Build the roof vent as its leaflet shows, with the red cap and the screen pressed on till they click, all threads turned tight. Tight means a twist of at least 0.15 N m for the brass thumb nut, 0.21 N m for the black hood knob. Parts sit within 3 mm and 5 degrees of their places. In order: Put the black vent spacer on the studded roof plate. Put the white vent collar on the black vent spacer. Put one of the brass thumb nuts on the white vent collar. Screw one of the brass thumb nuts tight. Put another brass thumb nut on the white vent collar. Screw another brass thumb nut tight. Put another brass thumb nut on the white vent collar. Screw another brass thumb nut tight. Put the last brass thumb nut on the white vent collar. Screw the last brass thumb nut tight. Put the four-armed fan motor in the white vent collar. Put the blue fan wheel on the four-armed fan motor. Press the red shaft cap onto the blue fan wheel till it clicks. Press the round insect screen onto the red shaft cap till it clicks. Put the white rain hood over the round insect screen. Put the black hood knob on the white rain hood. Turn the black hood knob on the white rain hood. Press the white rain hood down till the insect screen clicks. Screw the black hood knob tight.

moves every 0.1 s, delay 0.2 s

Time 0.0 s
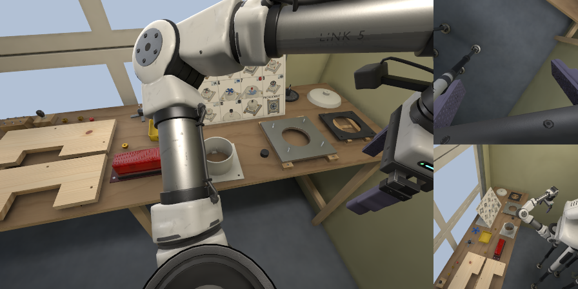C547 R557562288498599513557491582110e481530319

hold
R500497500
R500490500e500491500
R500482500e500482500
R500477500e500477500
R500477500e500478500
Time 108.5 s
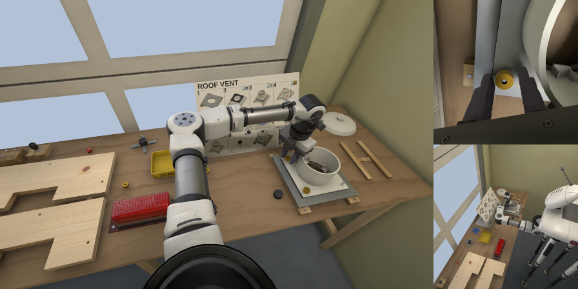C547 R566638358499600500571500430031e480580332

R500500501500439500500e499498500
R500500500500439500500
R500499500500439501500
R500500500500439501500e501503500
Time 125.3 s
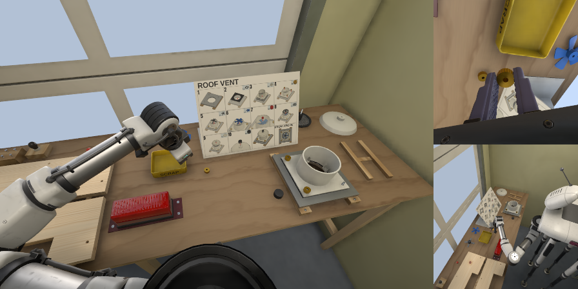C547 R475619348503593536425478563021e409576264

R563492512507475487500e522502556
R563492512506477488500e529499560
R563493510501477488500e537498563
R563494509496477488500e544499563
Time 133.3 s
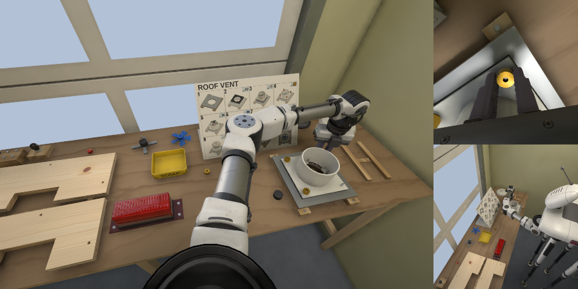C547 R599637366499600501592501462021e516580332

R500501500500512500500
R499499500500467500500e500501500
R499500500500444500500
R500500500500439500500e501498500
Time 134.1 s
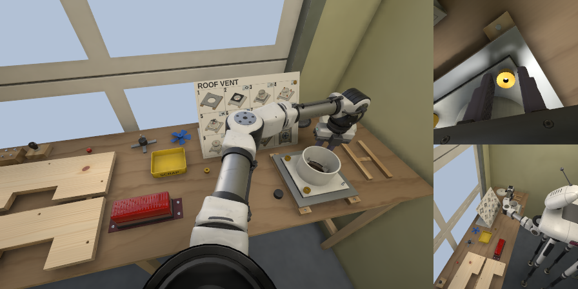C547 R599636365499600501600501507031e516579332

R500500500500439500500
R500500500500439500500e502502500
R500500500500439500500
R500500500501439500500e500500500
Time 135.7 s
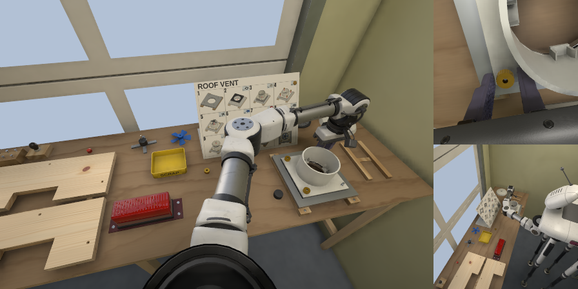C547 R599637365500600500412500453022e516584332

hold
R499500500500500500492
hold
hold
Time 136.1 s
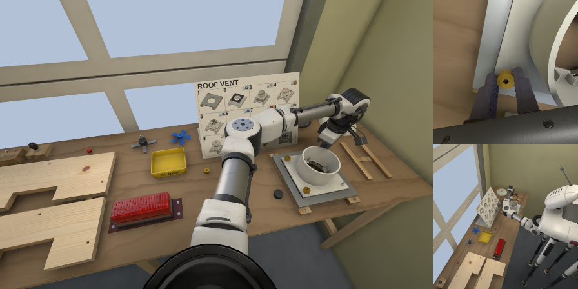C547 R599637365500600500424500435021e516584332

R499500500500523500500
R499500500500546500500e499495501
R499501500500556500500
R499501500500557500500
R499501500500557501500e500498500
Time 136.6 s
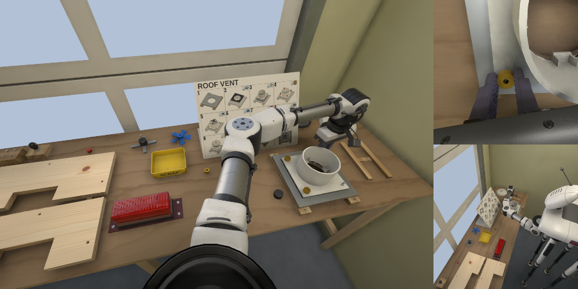C547 R599637365500600500402500481021e516583332

R500501500500556501500
R500501500500556501500e500495500
R500501500500556501500
R500501500500556501500
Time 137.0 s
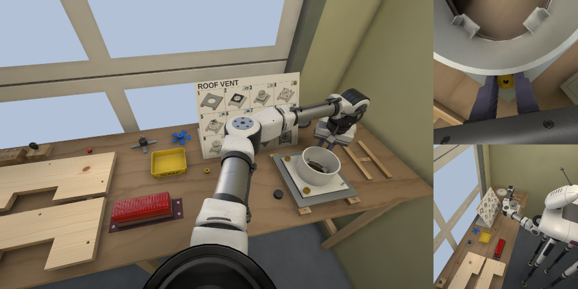C547 R599637365500600500419500559021e515582332

R500501500500556501500e501497500
R500501500500556501500
R500501499500556501500
R501501499500556501500e502496500
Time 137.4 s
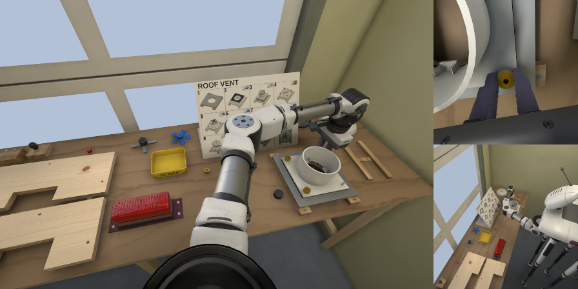C547 R599637366500600500488500599021e515581332

R501501499500556501500
R500501499499556500500
R500501499499556500500e499500500
R500501498499556501500
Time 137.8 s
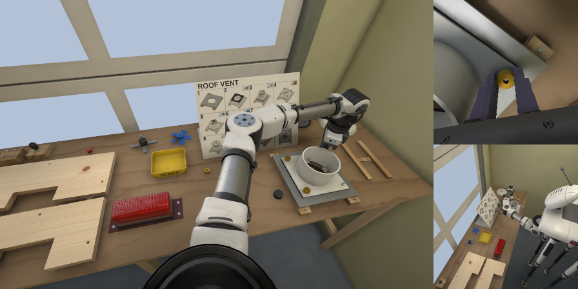C547 R599637366499600501564500577021e516581332

R500501498500556501500e500498500
R500501498499556501500
R500501498499556501500e500497500
R500501498499556501500
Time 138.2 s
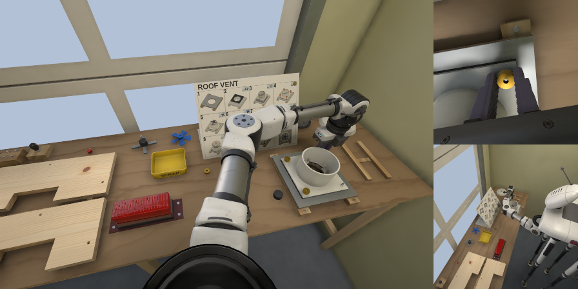C547 R599638366500600501600500506021e515581332

R499501498499556501508
R499501498500556501500e501498501
R499501498500548501510
R499501498500508501500
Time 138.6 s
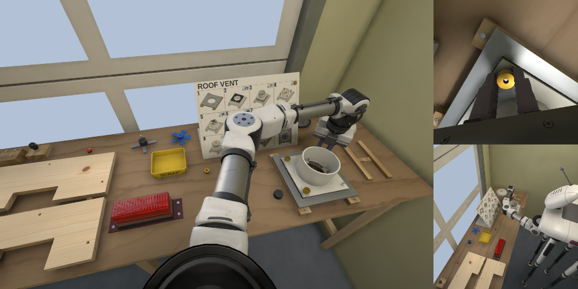C547 R599636365500600501566501425028e515578332

R500499501500465500500e503499500
R500500500500444500500
R500500500500440500500e500500499
R500501500500439500500
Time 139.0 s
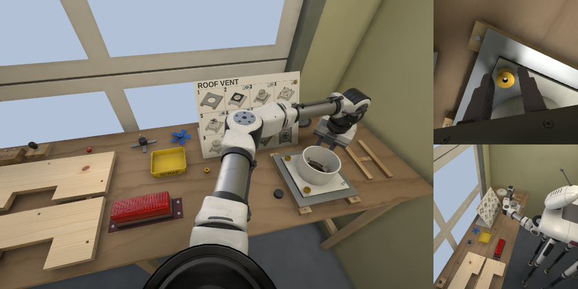C547 R599637365499600501589501454031e515579332

R500499501500439500500e499500499
R500500499500439500500
R500500500501439500500e500500500
R500500500501439499500
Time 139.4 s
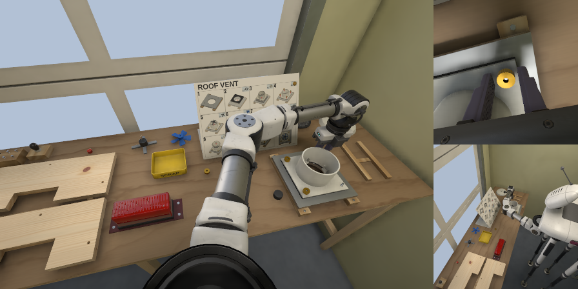C547 R599638365499600500592501540031e516581332

R500500500500439499500
R500499500500439500500e499501499
R500501500500439500500
R500500500500439500500e501500500
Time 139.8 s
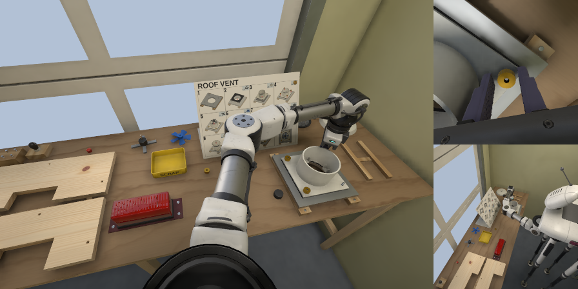C547 R599637365499600500527500596031e516581332

R500501500500439500500
R500499500501439500500e500501500
R500500500501440499500
R500500500500440499500e498502500
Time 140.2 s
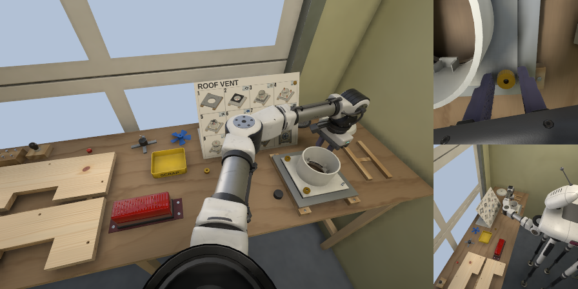C547 R599637365499600501433499574031e516582332

R500501500500439499500
R500500500500439500500e501501500
R500500500500439500500
R500499500500439500500e499502499
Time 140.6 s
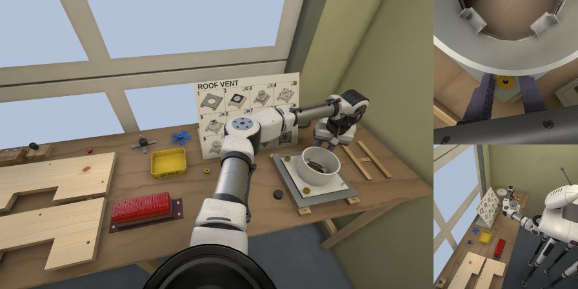C547 R599637365500600501400500506031e515583332

R500500500500439499484
R500500500500439499500e499503500
R500501500500443500500
R500500500500464500500
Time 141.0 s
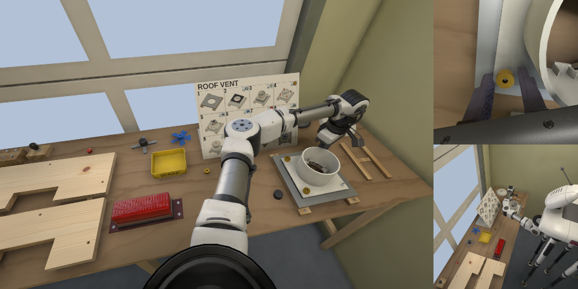C547 R599638365500600500432500426024e515585332

R499500499500486500500
hold
R499500499500500501492
hold
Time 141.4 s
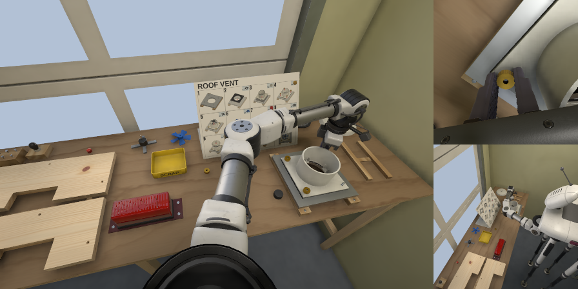C547 R599637365500600501460501408021e516585332

R499500499500501500500
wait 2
R499500499500524501500e499496500
R499500499500546501500
R499500499500556501500e500494501
R499500499500557501500
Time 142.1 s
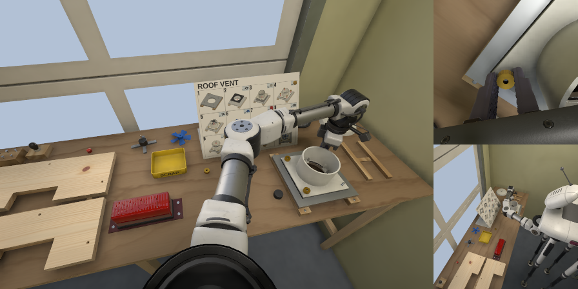C547 R599638365500600501441501419021e516585332

R499500500500558501500
R499500500500558501500e499497500
R499500500500557501500
R499500500500556501500e500496500
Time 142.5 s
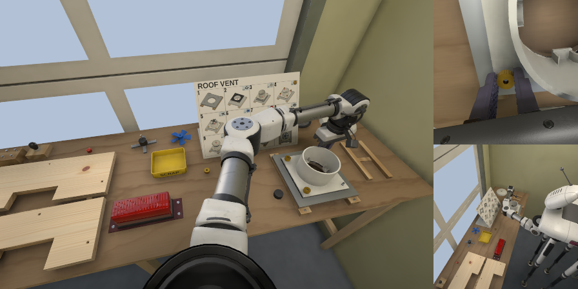C547 R599637365500600501401500488021e515583332

R500500500500556501500
R500500500500556501500e501494500
R500500500500556501500
R500500499500557501500
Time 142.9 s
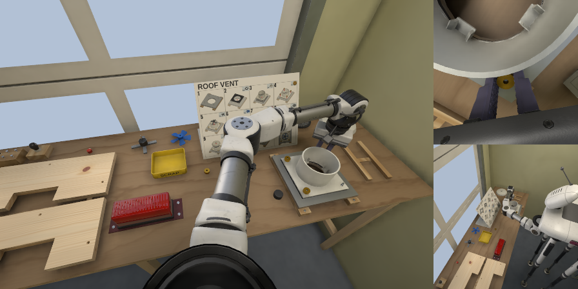C547 R599638365500600500424500565021e515583332

R500500499500557501500e502497500
R500500499500556501500
R500500499500556501500
R500500499500556501500e501496500
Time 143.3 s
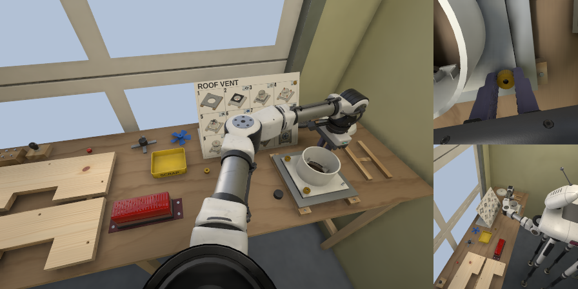C547 R599637365500600500496500600021e516581332

R500500499500556500500
R500500499500557500500
R500500499500557501500e501497500
R500500499500556501500
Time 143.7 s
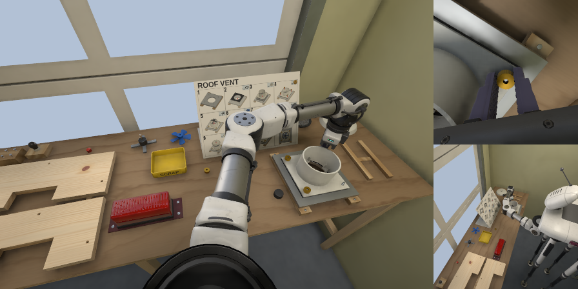C547 R599637366499600500570500571021e516580332

R500500498500556501500
R500500498499556501500e501497500
R499500498499557501500
R499500498499557501508
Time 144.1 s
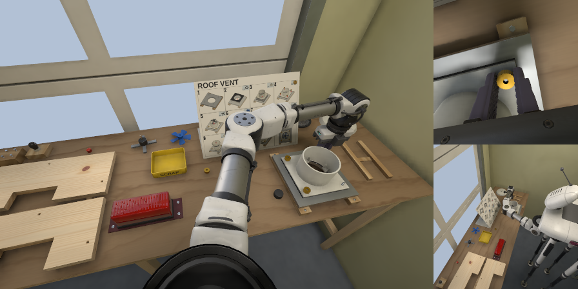C547 R599637366500600501600501497021e515579332

R499500498500556501500e499500500
R499500498500548501510
R499500499500509501500
R499500499499466501500e501499499
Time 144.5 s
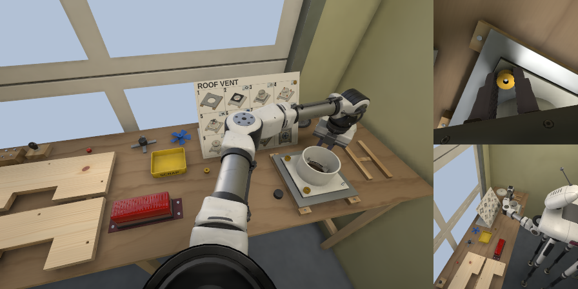C547 R599638366500600501567501425021e515580332

R500500500500444500500
R500500500500439500500e501500500
R500501500500439500500
R500499500500439500500e501500500
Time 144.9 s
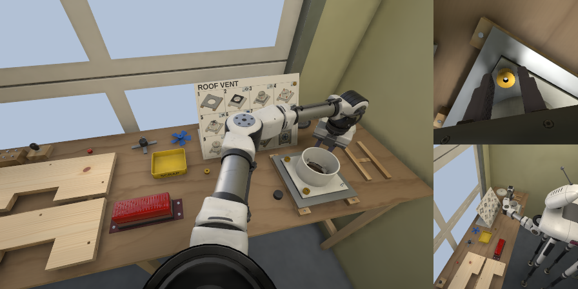C547 R599639365499600501593501463031e515581332

R500499500501439500500
R500500500501439500500e501501500
R500501500500439500500
R500500500500439499500e499502500
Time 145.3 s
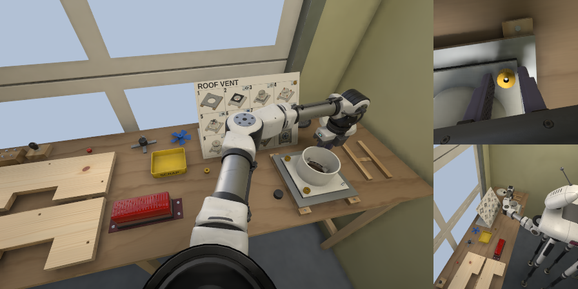C547 R599637365499600501587501550031e516580332

R500500500500439499500
R500500500500439500500e501500500
R500501500500439500500
R500500500501440500500e499500500
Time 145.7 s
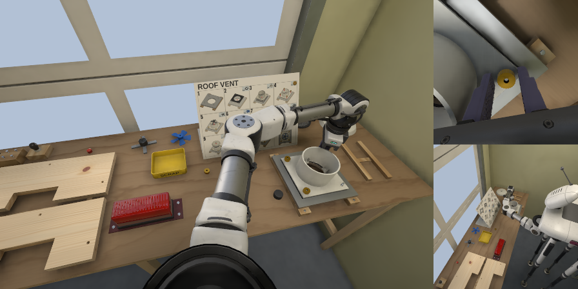C547 R599638365500600500516500599031e516582332

R500500499500440500500
R500499500500439499500e499502500
R500500500500439499500
R500500500500439500500e500500500
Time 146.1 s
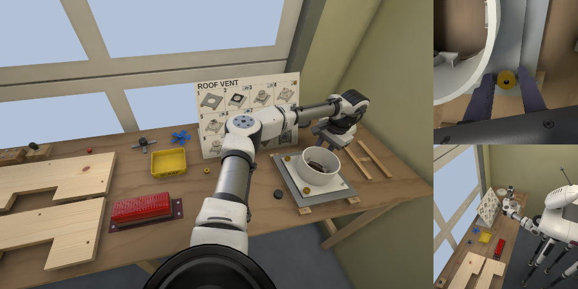C547 R599638365499600500434500575031e515582332

R500501500500439500500
R500500500500439500484
R500500500500439500500e499503499
R500500500501443500500
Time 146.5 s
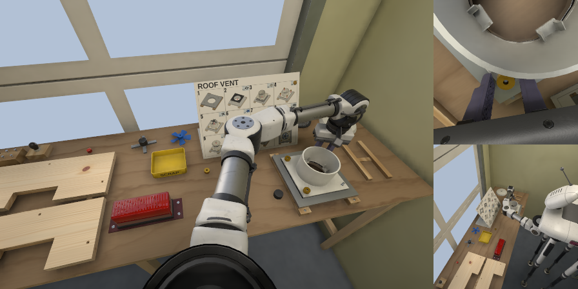C547 R599637365500600500400500495031e515583332

R500500500501464500500
R500500499500487500500
hold
hold
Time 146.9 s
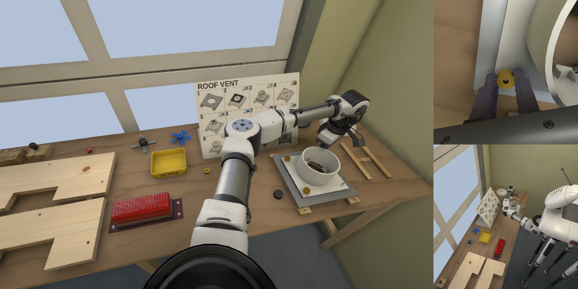C547 R599638365500600501424500436021e516585332

R500500499500500500492
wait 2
R499500499499523500500
R499500499499546500500e499496501
R499500499499556500500
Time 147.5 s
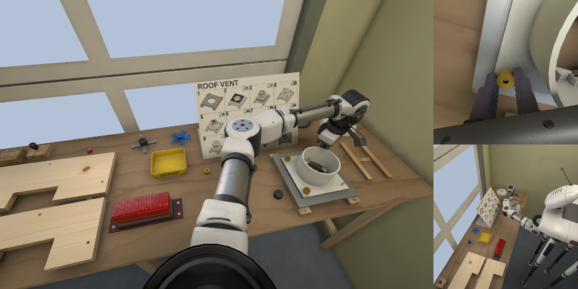C547 R599638365500600501417500444021e516585332

R500500499500557501500
R500500499500557501500e500496500
R500500499499557501500
R499500499499557501500e500496500
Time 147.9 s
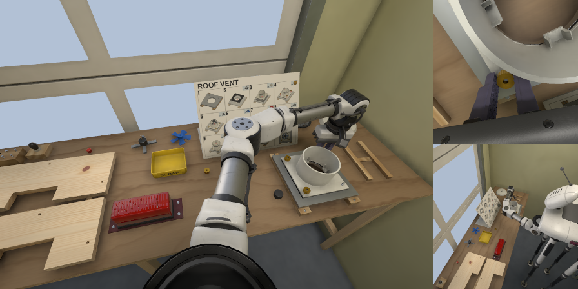C547 R599637365500600501402500521021e515583332

R499500499500557501500
R500500499500556501500e501495500
R500500499500556501500
R500501499500556501500
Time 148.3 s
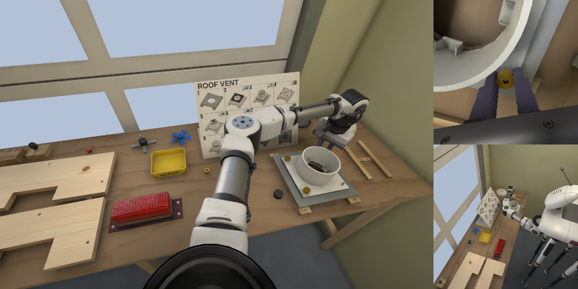C547 R599637365500600500449500586021e515582332

R500501499500556501500e501497500
R500501499500556501500
R500501499500556501500
R500501499500556501500e501499500
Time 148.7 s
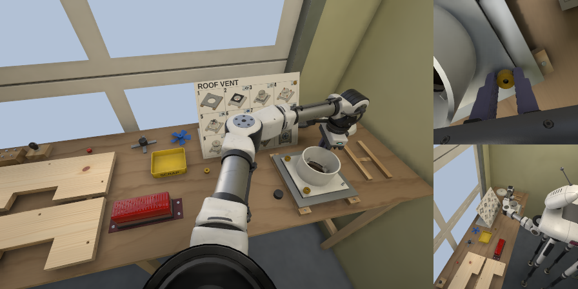C547 R599638366500600500528500596021e516581332

R500501499500556501500
R500501499499556501500e499497499
R500501499499556501500
R500501499499556501500
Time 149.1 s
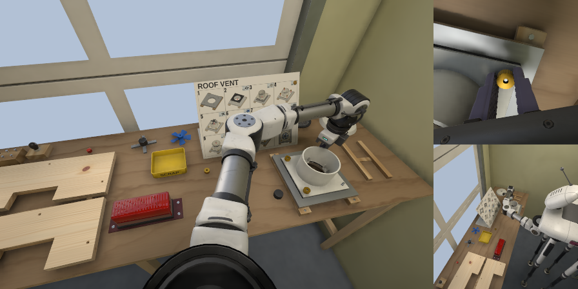C547 R599638366499600501589500545021e516581332

R499501499499556501500e499499500
R499501499499556501500
R499501499499556501508e499497500
R499501499500556501500
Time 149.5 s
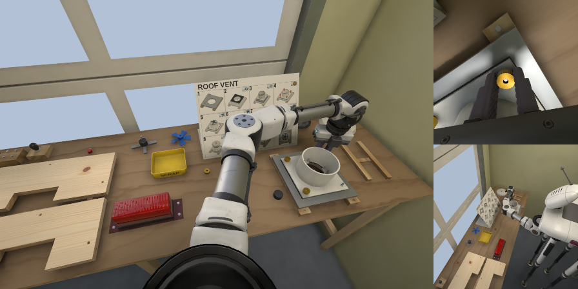C547 R599638366500600501594501466021e515580332

R499501499500548501510
R499501499500509501500e501499500
R499501499500466501500
R500499500500444500500e502498500
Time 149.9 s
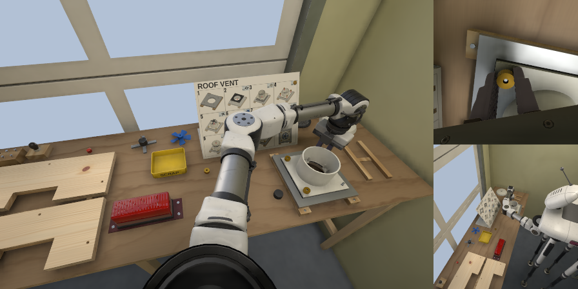C547 R599638365500600501563501422031e515580332

R500500500500439500500
R500500501500439500500
R500500500500439500500e499501499
R500500500501439500500
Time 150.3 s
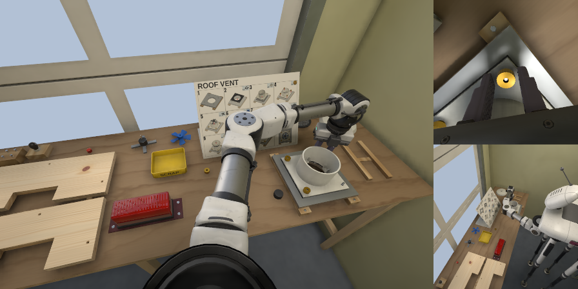C547 R599638365499600500600501496031e516580332

R500500500501439500500e500499500
R500501499500439499500
R500499500500439499500
R500499500500439500500e501500500
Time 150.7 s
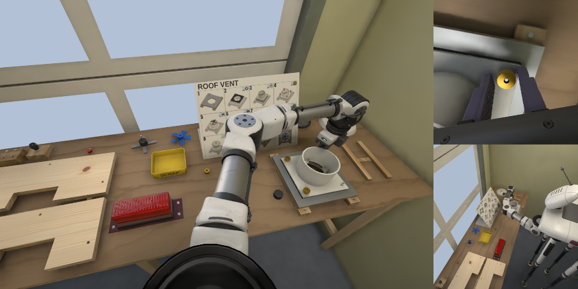C547 R599638365499600500566500575031e515581332

R500500500500439500500
R500500500500439500500
R500500500500439500500e499502499
R500501500500439500500
